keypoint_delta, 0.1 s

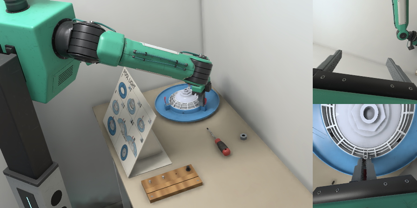R 96 1155 1610, 0 100 -1, 47 1 88, 8. L -298 796 1609, 95 -27 14, 27 96 2, 110. Base. Camera 1202, -6 58 81, 99 10 0

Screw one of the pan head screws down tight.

R501500501495501513507501490 L500500500 B500500500
